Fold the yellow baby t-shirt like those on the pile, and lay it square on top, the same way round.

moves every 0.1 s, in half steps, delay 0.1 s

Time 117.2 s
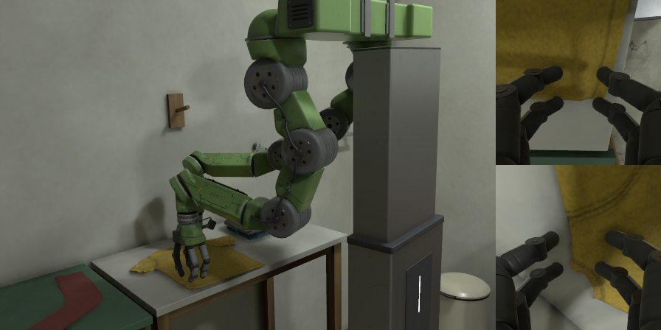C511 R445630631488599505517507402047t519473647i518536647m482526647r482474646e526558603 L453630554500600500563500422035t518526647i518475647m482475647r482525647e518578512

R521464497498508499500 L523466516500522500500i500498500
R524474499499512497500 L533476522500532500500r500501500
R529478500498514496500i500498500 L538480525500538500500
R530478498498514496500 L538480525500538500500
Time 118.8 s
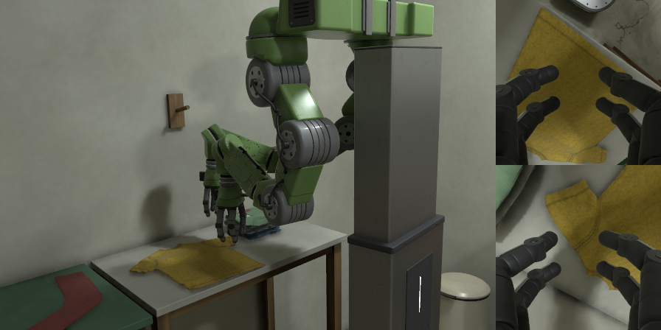C511 R466610629495600503480502402040t519472647i518528646m482527647r482472646e540565601 L482612573500600500468500405039t518527647i518472647m482472646r482528647e518571508

R529478500498514496500 L540480527501538498500
R529478500497514498500 L539480524501538498500
R528478497497514498500 L539482524500538500500
R528478497498514496500 L539480524500538500500
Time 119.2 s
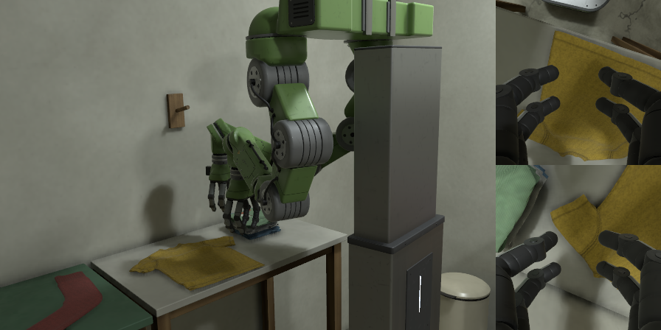C511 R473605629497600502469501405040t519472647i518528646m482527647r482472646e543565601 L491607579500600500440500420039t518527647i518472647m482472646r482528647e516569510

R526480498499514497500 L536482522500534500500
R520484499499510497500 L528486516500526500500
R513490499498506499500 L518490512501516498500
hold
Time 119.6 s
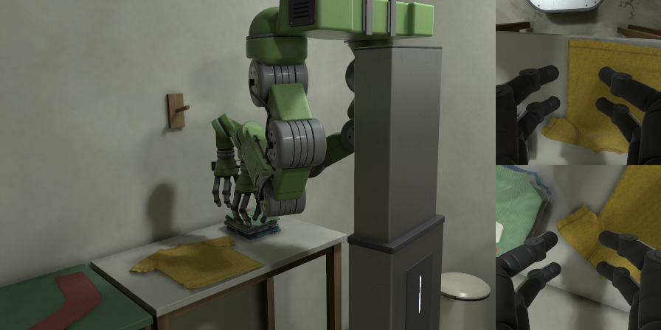C511 R478601629499600501461501408040t519472647i518528646m482527647r482472646e545564600 L498604583499600500423500436039t518527647i518472647m482472646r482528647e515567512

L503498499500502500500
L501500498
hold
R503502499 L501504498
